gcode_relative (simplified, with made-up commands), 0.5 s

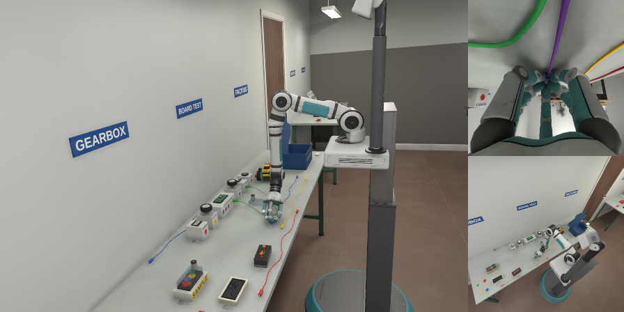R 431 233 20, -1 64 -77, -59 61 52, 7, tips 0 -15 145, 17 0 145, 6 7 142, -6 8 142, -8 -4 142. Base. Camera -27 1761 843, 37 -89 -28, -93 -36 -8

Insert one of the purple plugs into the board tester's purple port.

G91 G1 X5.2 Y-2.7 Z23.9 A0.0 B0.0 C0.0 S10.6
M100 (thumb) 0.0 -4.1 2.8
M100 (index) 5.8 -0.7 3.0
M100 (middle) 3.0 4.3 2.9
M100 (ring) -3.7 4.2 3.1
M100 (little) -4.8 -1.8 2.9
